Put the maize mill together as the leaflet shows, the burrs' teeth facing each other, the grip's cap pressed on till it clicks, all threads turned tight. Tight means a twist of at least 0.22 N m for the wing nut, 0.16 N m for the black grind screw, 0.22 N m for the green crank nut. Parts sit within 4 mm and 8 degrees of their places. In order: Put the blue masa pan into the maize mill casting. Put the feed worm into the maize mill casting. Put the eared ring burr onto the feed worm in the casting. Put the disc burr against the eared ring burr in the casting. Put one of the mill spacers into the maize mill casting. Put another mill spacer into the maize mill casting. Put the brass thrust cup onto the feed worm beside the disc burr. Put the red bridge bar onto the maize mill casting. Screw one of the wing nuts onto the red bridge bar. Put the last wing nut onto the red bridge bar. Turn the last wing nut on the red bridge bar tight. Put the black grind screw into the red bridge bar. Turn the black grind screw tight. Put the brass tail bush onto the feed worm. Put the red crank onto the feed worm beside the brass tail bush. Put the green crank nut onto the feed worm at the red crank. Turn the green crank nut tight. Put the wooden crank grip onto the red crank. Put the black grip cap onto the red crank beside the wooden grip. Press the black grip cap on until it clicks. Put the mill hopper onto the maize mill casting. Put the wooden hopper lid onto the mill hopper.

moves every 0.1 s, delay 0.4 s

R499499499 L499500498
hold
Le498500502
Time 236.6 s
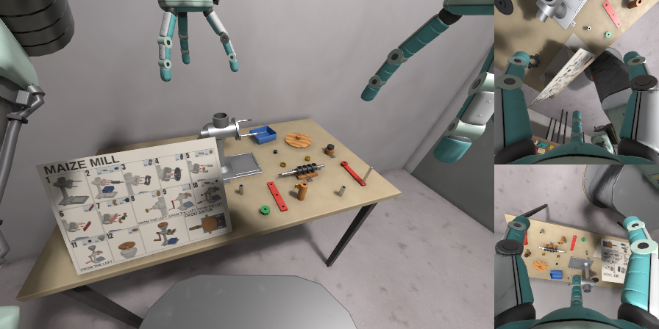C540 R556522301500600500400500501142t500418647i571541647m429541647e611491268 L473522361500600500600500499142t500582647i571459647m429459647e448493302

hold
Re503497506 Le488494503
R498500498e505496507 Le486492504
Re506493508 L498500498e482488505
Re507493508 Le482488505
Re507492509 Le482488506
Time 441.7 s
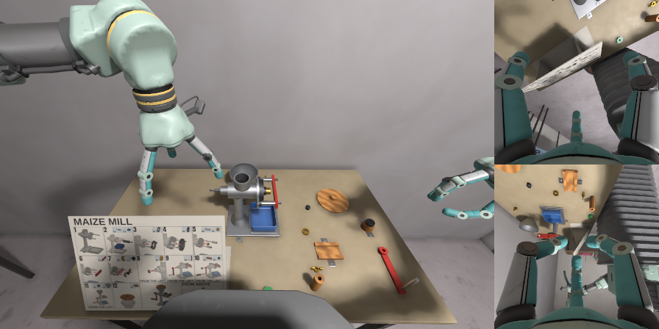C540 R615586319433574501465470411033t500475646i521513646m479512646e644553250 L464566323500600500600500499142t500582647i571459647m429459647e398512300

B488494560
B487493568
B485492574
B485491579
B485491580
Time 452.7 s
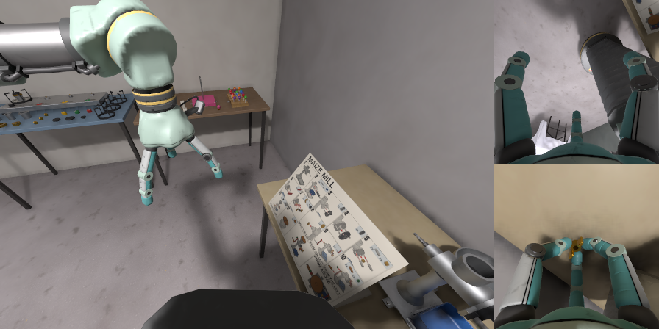C540 R694667277500600500438500578016t500483647i514509646m488507647e643570247 L464566323500600500600500499142t500582647i571459647m429459647e398512300

Rm507494496
hold
hold
R499485499
R499470499500499500500i491490494
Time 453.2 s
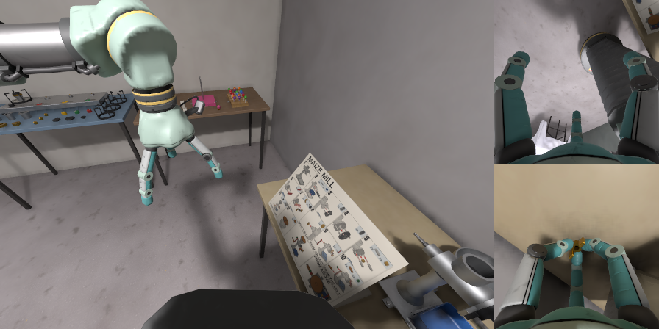C540 R694667277500600500437500578011t500486647i512509646m490506645e643570247 L464566323500600500600500499142t500582647i571459647m429459647e398512300

R500451499502496502500
R498441499503491504500
R496438501505486507500
R490442504506482508500i491489494m507495496
R482448511507480509500t500512494i489488492m508494495
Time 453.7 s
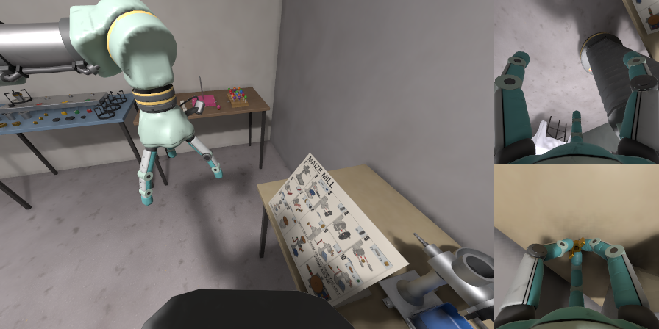C540 R694664277500600500437500578011t500485647i512508646m489506645e643567245 L464566323500600500600500499142t500582647i571459647m429459647e398512300

R473454518508479508500t500513493i488487491m510493494
R464459526508479507500t500514493i486486490m511492493
R458462530509480507500
R454464532509480506500m510493494
R454465533510480506500
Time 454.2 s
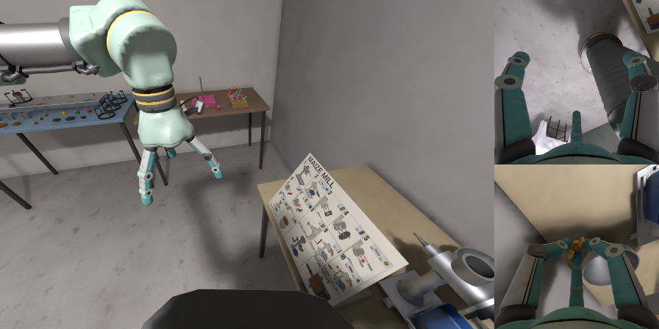C540 R692640279490599506424489564011t500485647i512508646m490506645e645556235 L464566323500600500600500499142t500582647i571459647m429459647e398512300

R453466533510479506500
R453466534511480506500
R453466533511480505500
R453466534512480505500i487485490
R453466533512480505500
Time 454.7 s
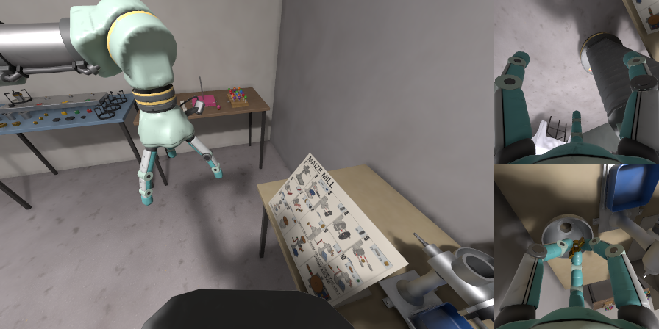C540 R675625292478597513410475536011t500485647i512507646m490506645e645552229 L464566323500600500600500499142t500582647i571459647m429459647e398512300

R452466533512481505500
R452466533513481504500m509493495
R453466533514481504500
R453466533514481503500
R453466533515482503500
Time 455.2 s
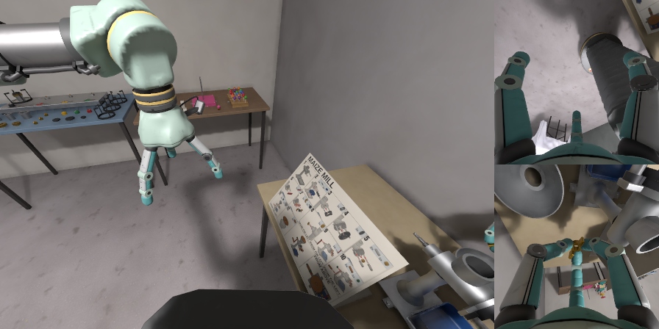C540 R655611307466592520407465503011t500485647i512507646m490506645e645552231 L464566323500600500600500499142t500582647i571459647m429459647e398512300

R454467532515483503500
R458469530516483503500m508493495
R464474525516483503500
R472480519516483502500
R481486512517484502500
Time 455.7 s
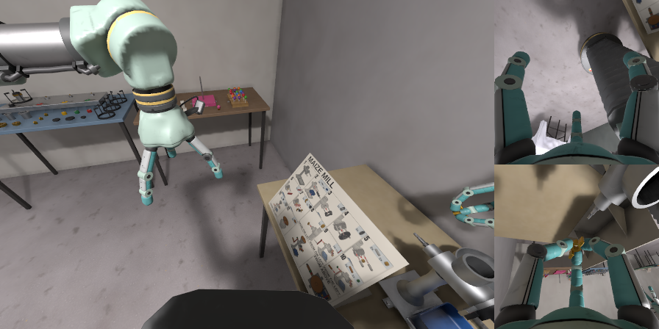C540 R635597322455585527412463471011t500485647i512507646m490506645e645553238 L464566323500600500600500499142t500582647i571459647m429459647e398512300

R489491506517485501500
R495495502515487501500i486485490m507493496
R498497500511490501500
R499498499507494501500
hold
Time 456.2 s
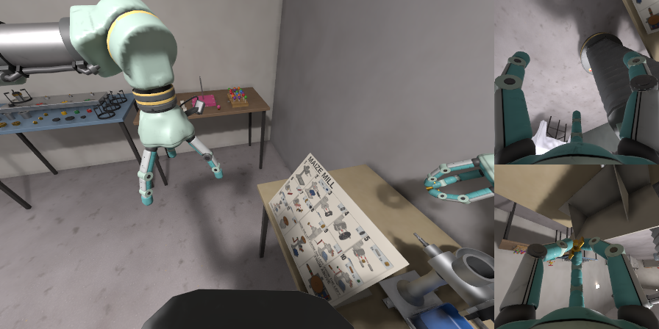C540 R621587333445577533424470442011t500485647i512507646m490506645e645554244 L464566323500600500600500499142t500582647i571459647m429459647e398512300

hold
hold
hold
hold
R498499498
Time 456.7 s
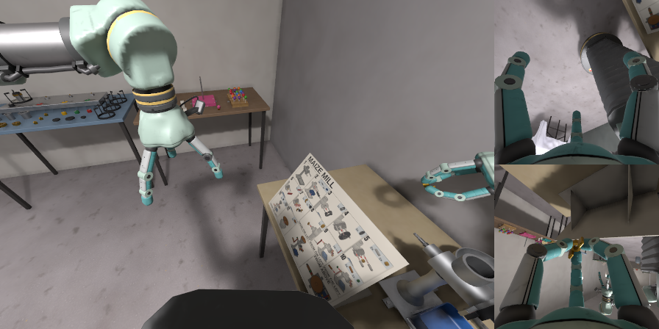C540 R620586334439570536434479428011t500485647i512507646m490505646e645554243 L464566323500600500600500499142t500582647i571459647m429459647e398512300

Rt501515492i487485489m506494496
R498499498
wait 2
B498500496
B490500485
B480501468
R500497494 B470502451
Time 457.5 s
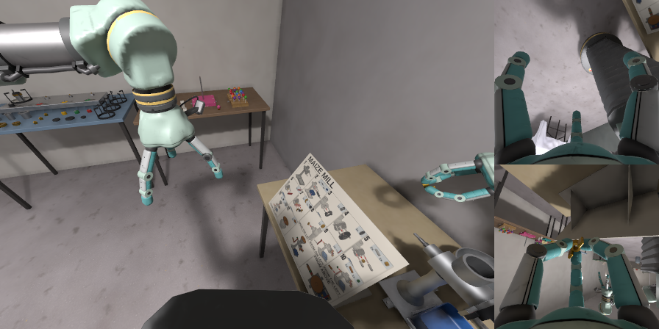C540 R619586333439570536434479428011t500484647i512506645m490505646e645554242 L464566323500600500600500499142t500582647i571459647m429459647e398512300

B462502438
B457502431
B455503429
B457503431
B462503438
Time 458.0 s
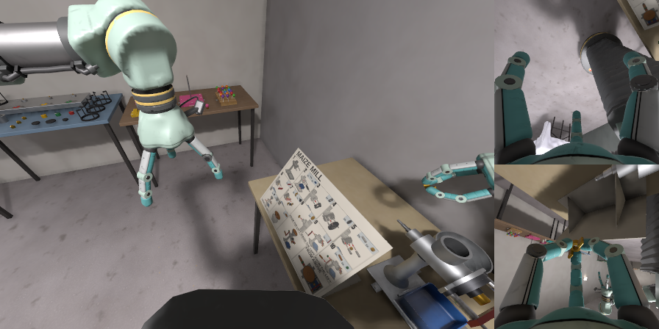C540 R620586332439571536434479428011t500484647i512506645m490505646e645553239 L465566322500600499600500499142t500582647i571459647m429459647e398512297

B470502449
B479501464
B489500481
B495498489
B495492482
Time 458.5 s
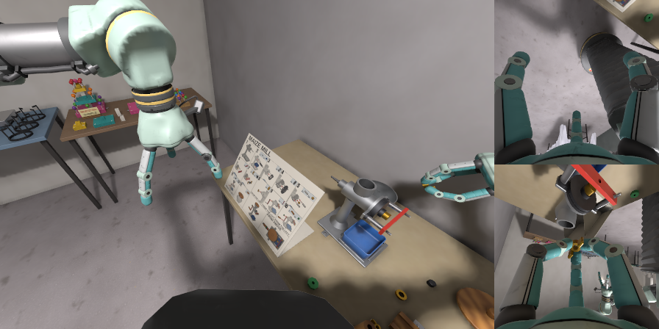C540 R619586334439570537434480428011t500484647i512506645m490505646e644554244 L464566324500600500600500499142t500582647i571459647m429459647e397512301

B490483465
R503498494500500500500 B485476449
R507498491 B481471438
Rt501516492i488485491m505494497 B478468431
B477467429
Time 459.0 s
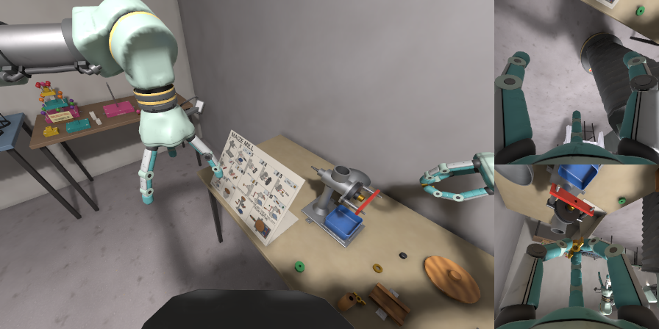C540 R620586334439571536434479428011t500484647i512506645m490505646e646554243 L465567324500600500600500499142t500582647i571459647m429459647e399512300

B478469431
B481473439
B485478451
B490485467
B495493483
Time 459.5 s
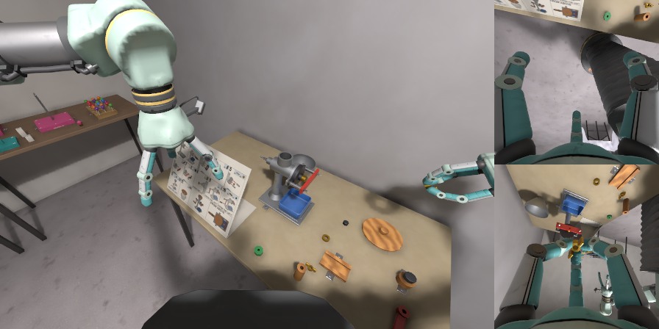C540 R620586333439570536434479428011t500484647i512506646m489505646e644554242 L464566323499600500600501499142t500582647i571459647m429459647e397512300

hold
hold
hold
hold
hold
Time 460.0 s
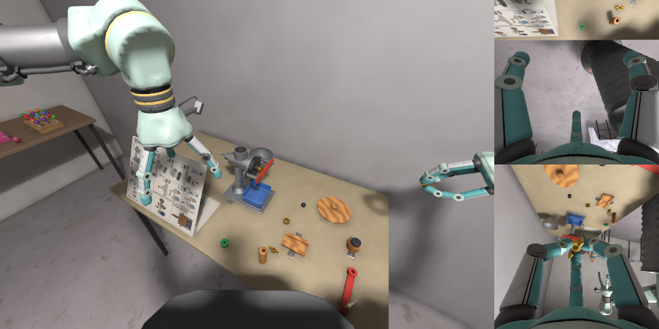C540 R618586334439570536434479428011t500484647i512506646m489505646e643554244 L463566324500600500600500499142t500582647i571459647m429459647e396512301

hold
hold
hold
hold
R492501504503497500500 L498499499
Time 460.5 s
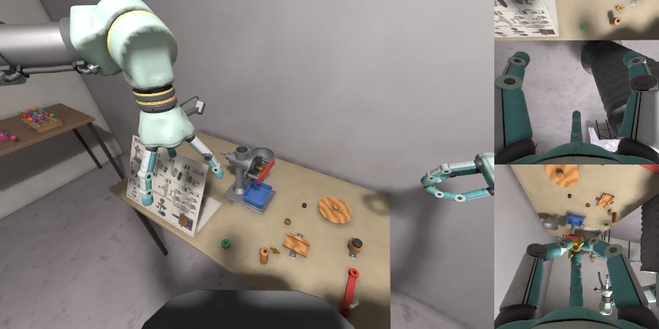C540 R620586333439571536434479428011t500484647i512506646m489505646e645554242 L465566323500600500600500499142t500582647i571459647m429459647e398512300

R486505508507494500500
R477511514512490500500
R471513519516488500500
R467515522518487500500
R466515524519487500500
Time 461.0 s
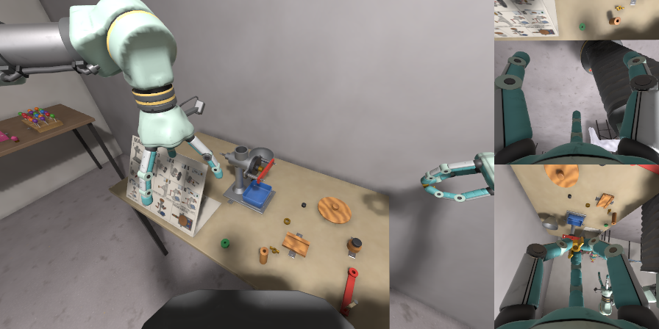C540 R619586334439570536434480428011t500484647i512506646m489505646e645554243 L464566323500600500600500499142t500582647i571459647m429459647e398512300

R466515524520488500500
R466515523520488500500t501517491i488485490
R466515523520489500500
R466515523520489500500
R466516523521490499500
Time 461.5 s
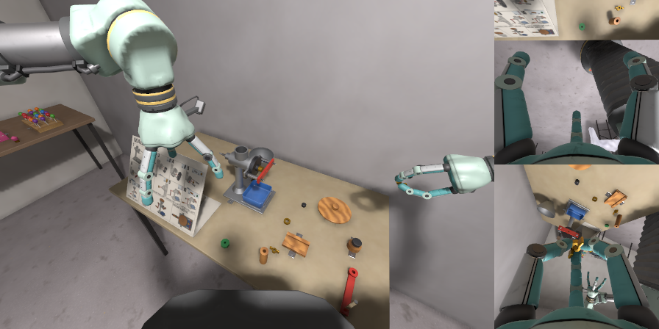C540 R608592342432562540447497415011t500484647i512506646m489505646e644557248 L465566323500600500600500499142t500582647i571459647m429459647e398512300

R466516523521490499500
R466515523522491499500
R466515523522491499500
R466515523522492499500
R466516523521492498500
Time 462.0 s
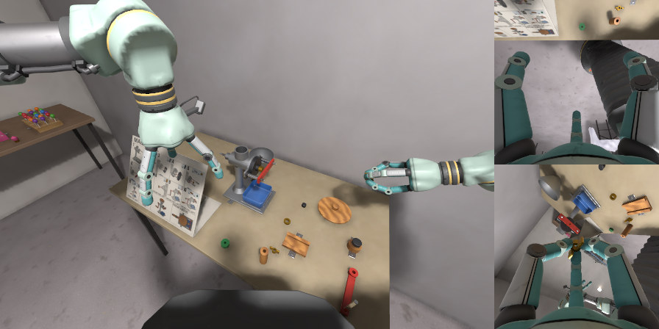C540 R594599353425550544463523410011t500485647i512506646m489505646e642564256 L465566323500600500600500499142t500582647i571459647m429459647e398512300

R466515523522493498500
R465515523522493498500
R465515523522494498500
R466516523522494498500
R466516523523495498500
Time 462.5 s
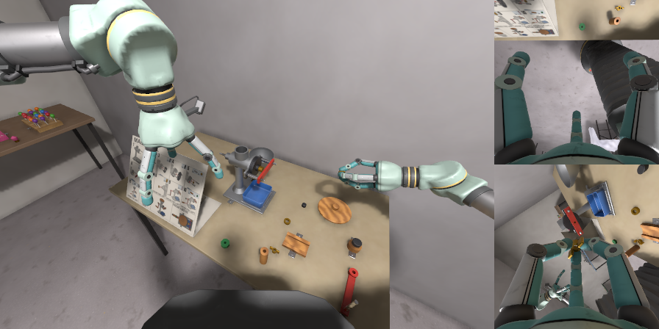C540 R580606363420537547475551418011t500485647i512506646m489505646e637575265 L465566323500600500600500499142t500582647i571459647m429459647e398512300

R466516523523496498500
R465515523523497498500
R465515524523497498500
R465515523523497498500
R465515524523498498500
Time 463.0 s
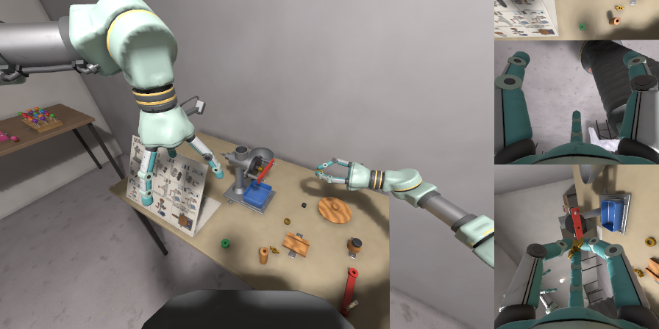C540 R565612374416523549484576436011t500485647i512506646m489505646e627589275 L465566323500600500600500499142t500582647i571459647m429459647e398512300

R464515525523499497500
R462514525521500497500
R464510522516500498500
R468505518510500499500
R479500511
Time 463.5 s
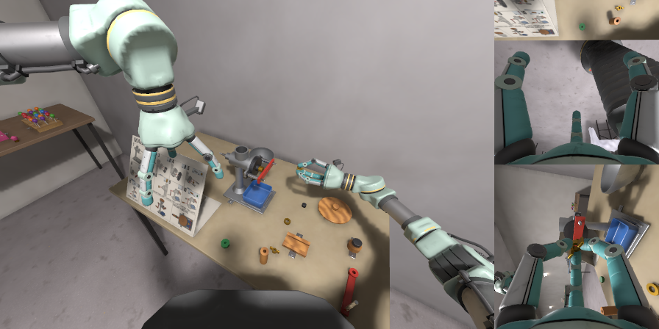C540 R551619384414509550489593464011t500485647i512506646m489505646e611603285 L465566323500600500600500499142t500582647i571459647m429459647e398512300

hold
hold
hold
hold
hold
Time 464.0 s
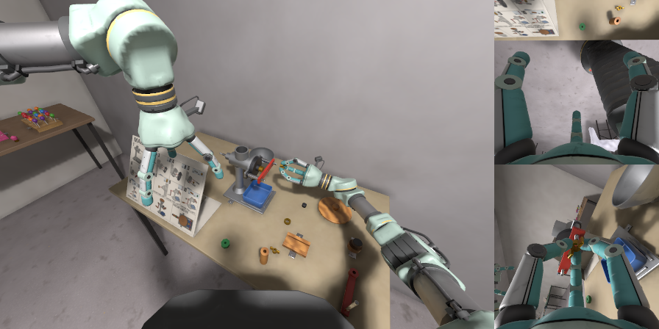C540 R537623393414500551491598485011t500485647i512507646m489505646e594608294 L465566323500600500600500499142t500582647i571459647m429459647e399512299

R501499499
hold
R501498499
hold
hold
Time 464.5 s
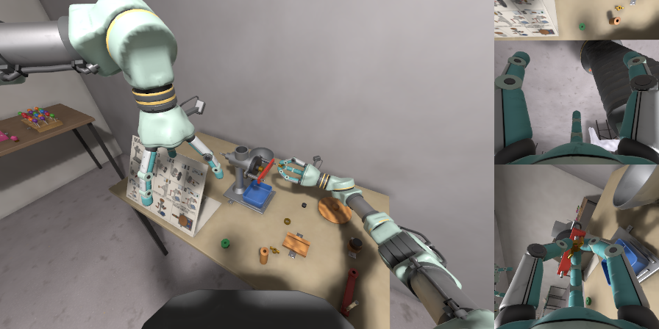C540 R537624394414500551491599485011t500485647i512507646m489505646e593608295 L465566323500600500600500499142t500582647i571459647m429459647e398512299

hold
R500498498
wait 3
R499498498500500501500
R499498498501500501500
R498499498501499502500
R498499498501499502500
R498499498501499502500
R498498499501500502500
